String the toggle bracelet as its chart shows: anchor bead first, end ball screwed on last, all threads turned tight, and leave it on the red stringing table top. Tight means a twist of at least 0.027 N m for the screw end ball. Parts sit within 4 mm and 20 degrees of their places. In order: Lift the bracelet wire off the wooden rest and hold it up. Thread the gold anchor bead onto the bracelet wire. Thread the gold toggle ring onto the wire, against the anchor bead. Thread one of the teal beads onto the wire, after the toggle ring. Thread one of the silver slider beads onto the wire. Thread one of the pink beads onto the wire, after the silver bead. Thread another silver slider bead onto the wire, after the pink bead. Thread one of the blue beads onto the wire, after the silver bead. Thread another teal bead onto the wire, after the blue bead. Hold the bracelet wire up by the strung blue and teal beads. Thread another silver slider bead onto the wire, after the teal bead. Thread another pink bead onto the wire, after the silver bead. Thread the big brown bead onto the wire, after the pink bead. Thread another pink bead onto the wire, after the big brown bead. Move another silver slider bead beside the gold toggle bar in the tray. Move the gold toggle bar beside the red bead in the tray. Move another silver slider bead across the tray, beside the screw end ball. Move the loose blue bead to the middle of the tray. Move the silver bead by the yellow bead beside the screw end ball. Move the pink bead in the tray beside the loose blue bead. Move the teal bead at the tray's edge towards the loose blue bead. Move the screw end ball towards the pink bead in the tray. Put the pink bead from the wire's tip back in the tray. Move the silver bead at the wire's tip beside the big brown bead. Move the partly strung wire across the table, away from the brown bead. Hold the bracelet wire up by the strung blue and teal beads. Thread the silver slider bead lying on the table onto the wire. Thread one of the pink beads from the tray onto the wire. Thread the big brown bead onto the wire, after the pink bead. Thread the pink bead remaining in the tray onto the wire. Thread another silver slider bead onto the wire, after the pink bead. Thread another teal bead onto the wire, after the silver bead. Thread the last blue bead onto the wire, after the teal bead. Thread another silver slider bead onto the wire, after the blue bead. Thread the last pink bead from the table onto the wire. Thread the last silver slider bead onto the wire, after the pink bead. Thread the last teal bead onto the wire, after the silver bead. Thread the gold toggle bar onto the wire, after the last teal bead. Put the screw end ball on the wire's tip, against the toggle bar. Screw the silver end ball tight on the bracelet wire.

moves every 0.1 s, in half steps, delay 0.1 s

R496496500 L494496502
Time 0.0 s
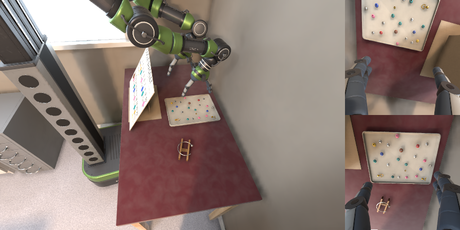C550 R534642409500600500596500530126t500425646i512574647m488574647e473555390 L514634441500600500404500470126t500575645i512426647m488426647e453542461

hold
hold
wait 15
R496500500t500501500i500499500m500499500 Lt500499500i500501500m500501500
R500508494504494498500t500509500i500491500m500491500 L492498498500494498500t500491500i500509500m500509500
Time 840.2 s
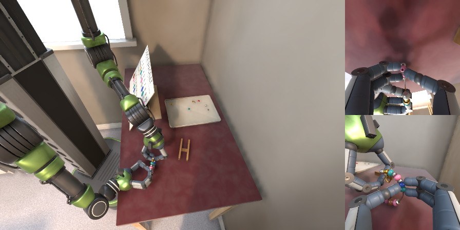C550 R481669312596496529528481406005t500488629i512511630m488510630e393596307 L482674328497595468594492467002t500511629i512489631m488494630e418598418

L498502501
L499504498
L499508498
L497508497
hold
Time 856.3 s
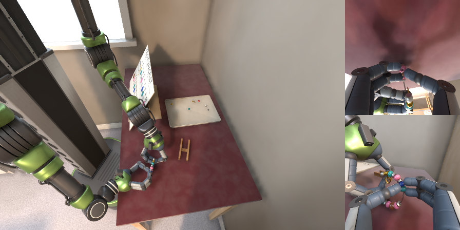C550 R481668311596496529528481406005t500489629i512510630m488511630e391596307 L481677325495590458594490468002t500511629i512489631m488494630e417598418

hold
hold
hold
hold
hold
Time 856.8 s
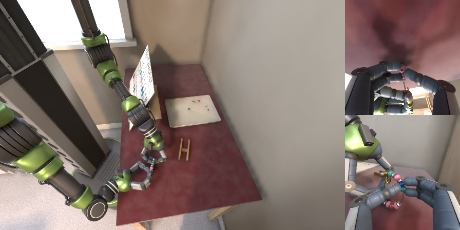C550 R481668311596496529528481406005t500489629i512510630m488511630e391596307 L481677325495590458594490468002t500511629i512489631m488494630e417598418

hold
hold
hold
hold
hold
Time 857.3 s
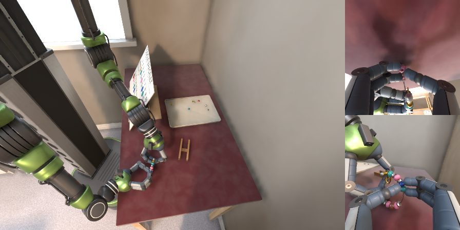C550 R481668311596496529528481406005t500489629i512510630m488511630e391596307 L481677325495590458594490468002t500511629i512489631m488494630e417598418

hold
hold
hold
hold
hold
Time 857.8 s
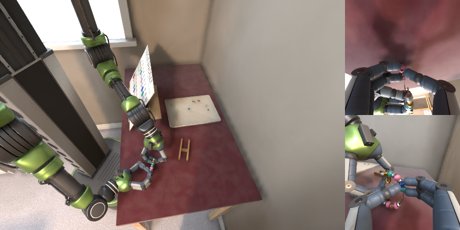C550 R481668311596496529528481406005t500489629i512510630m488511630e391596307 L481677325495590458594490468002t500511629i512489631m488494630e417598418

hold
hold
hold
hold
hold
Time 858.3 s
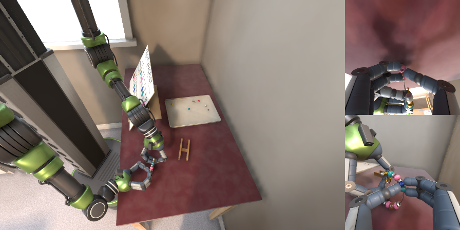C550 R481668311596496529528481406005t500489629i512510630m488511630e391596307 L481677325495590458594490468002t500511629i512489631m488494630e417598418

Lt500499500i500502499
Lt500501500i500499500m500499500
Rt500504498 Lt500502500i500498500m500498500
Lt500503500i500497500m500496500
Lt500505500i500496500m500494500
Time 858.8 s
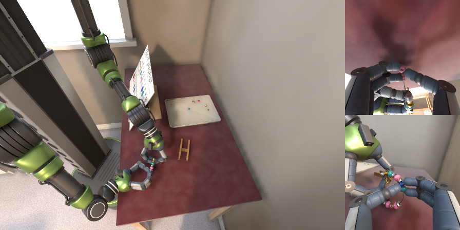C550 R481668311596496529528481406005t500489629i512510630m488511630e391596307 L481677325495590458594490468004t500512629i512488631m488493630e417598418

Lt500506500i500495500m500490501
hold
hold
hold
hold
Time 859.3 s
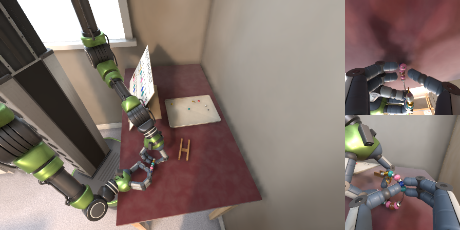C550 R481668311596496529528481406004t500489629i512510631m488511630e391596307 L481677325495590458594490468018t500518629i512483631m488484631e417598418

L498496501
L500494503
L501486507
L502478512t500498500i500502500m500501500
L505470516507492502500t500498499i500502499m500502499
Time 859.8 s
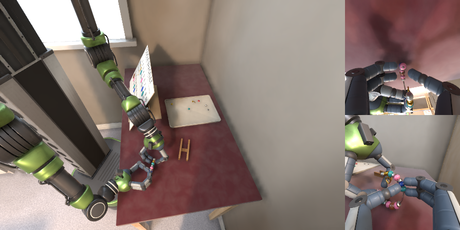C550 R481668311596496529528481406004t500489629i512510631m488511630e391596307 L482676325495591458594490468019t500519629i512482631m488483631e417598419

L513466523515484506500t500499500
L532458536523474510500m500501500
R498500501 L554448551527466512500
R498502501 L577442567529462510500
R498504501 L593438577530462509500
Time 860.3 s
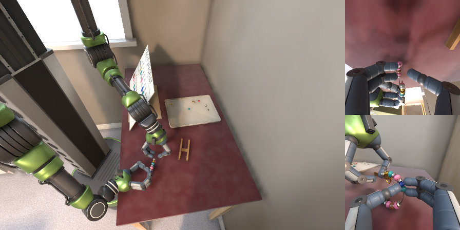C550 R481668311596496529528481406004t500489629i512510631m488511630e391596307 L485669330496594466597496478016t500517629i512484630m488484630e417598419

R498504501 L603440584530464509500
R498504501 L607444589529466507500
L612452592528466506500
L612460595527468504500
L613474599524468504500
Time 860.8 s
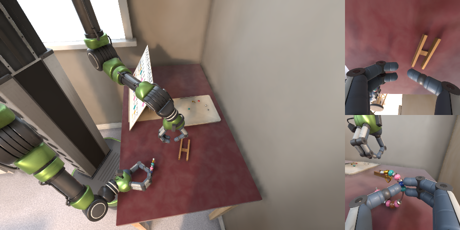C550 R481668311596495529528481406004t500489629i512510630m488511631e393596306 L504659346496598482600504501016t500518629i512484630m488484631e424597413

L611486603522468502500
L608500606518468501500
L605512608516470500500
L599524610514472499500
L594534614513474500500
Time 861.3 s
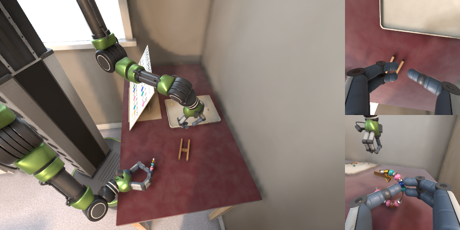C550 R481669311596496529528481406004t500489629i512510630m488511631e393596306 L525657365496600495597505523016t500518629i512484630m488484631e436595408

L590540615512476498500
L585546616509478498500
L581548617505480496500
Rm500494497 L578550620505480496500
L576552621502480496500
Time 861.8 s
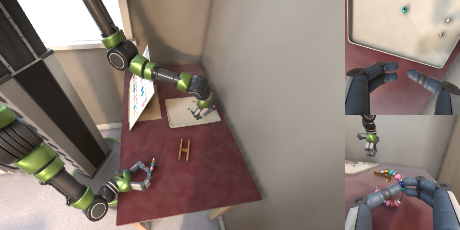C550 R481669311596496529528481406004t500489629i512510630m488511631e393596306 L543665387496600501592503538016t500518629i512484630m488484631e449591408

L572554619501480494500
L561548602499480496500
L545540579498480494500
L527526550
hold
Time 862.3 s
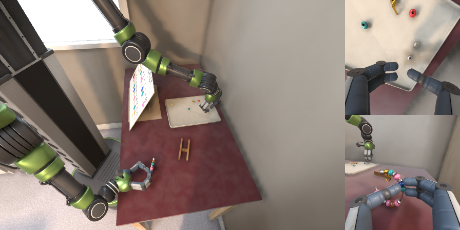C550 R481669311596496529528481406004t500489629i512510630m488510631e393596306 L556674406498600501587501549016t500518629i512484630m488484631e464585412

hold
L500498503
hold
hold
hold
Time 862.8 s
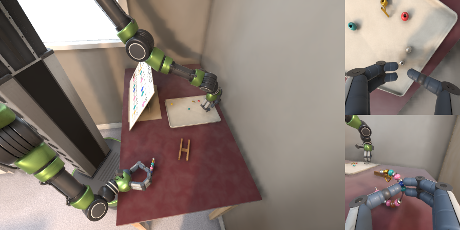C550 R481669311596496529528481406004t500489629i512510630m488510631e393596306 L558676411500600500585500553016t500518629i512484630m488484631e466583413

hold
hold
hold
hold
hold
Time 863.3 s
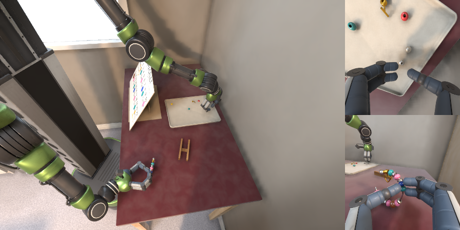C550 R481669311596496529528481406004t500489629i512510630m488510631e393596306 L559676411500600500585500553016t500518629i512484630m488484631e466583413

hold
hold
hold
Ri500496498m500494495
hold
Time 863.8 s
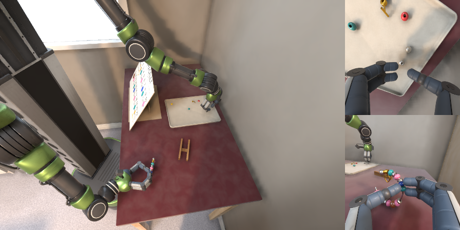C550 R481669311596496529528481406004t500489629i512510630m488510631e393596306 L558676411500600500585500553016t500518629i512484630m488484631e466583413

hold
hold
hold
hold
L497508500497498503500
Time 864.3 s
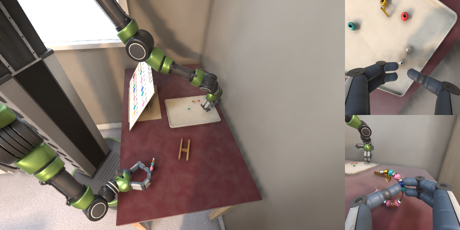C550 R481669311596496529528481406004t500489629i512509630m488510631e393596306 L558676411500600500585500553016t500518629i512484630m488484631e466583413

L496518501495498504500
L496526501
L496526501
L497518500498500501500
hold
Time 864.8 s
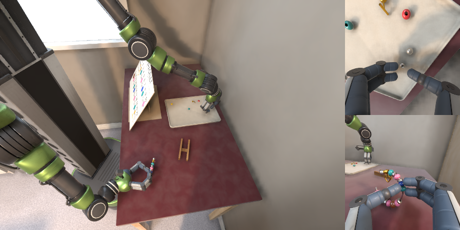C550 R481669311596496529528481406004t500489629i512509630m488510631e393596306 L558680411498600498584503554016t500518629i512484630m488484631e470581413

hold
hold
hold
hold
hold
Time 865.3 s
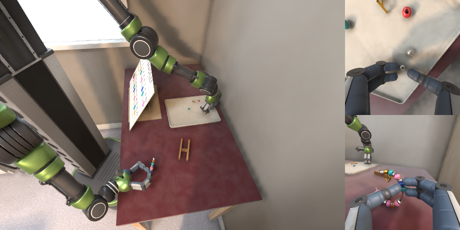C550 R481669311596496529528481406004t500489629i512509630m488511631e393596306 L558681411498600498584503554016t500518629i512484630m488484631e471580413

hold
Ri500497499 L497496500
hold
hold
hold
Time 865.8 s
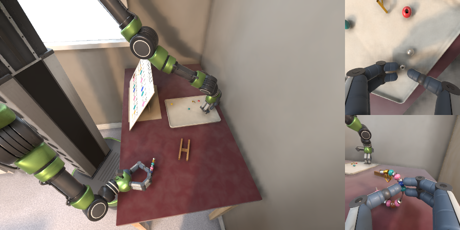C550 R481669311596496529528481406004t500489629i512510630m488511631e393596306 L558681411498600498584503554016t500518629i512484630m488484631e471580413

hold
hold
hold
hold
hold
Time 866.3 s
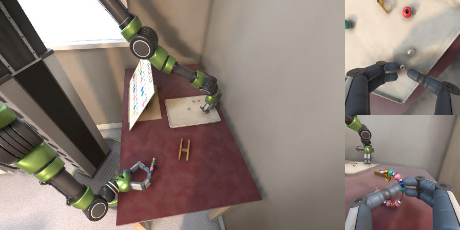C550 R481669311596496529528481406004t500489629i512509630m488511631e393596306 L558681411498600498584503554016t500518629i512484630m488484631e471580413

hold
hold
hold
hold
L497502500
